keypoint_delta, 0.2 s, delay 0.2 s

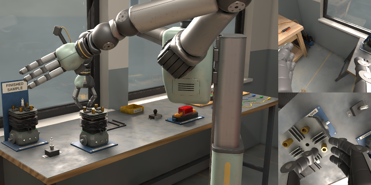R -257 453 1753, -1 100 -1, -97 -2 -25, 26, tips 0 -22 145, 23 17 146, 0 21 147, -23 18 146. L -287 192 1107, -84 50 22, 25 0 97, 126, tips 0 76 145, 23 -74 147, 0 -74 147, -23 -74 147. Base. Camera 661, 0 22 98, 100 -1 0

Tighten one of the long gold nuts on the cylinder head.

R509477507491500510509500494t500503499i500501500m500497499r500501500 L500500500i500500500m500500500 B500500500
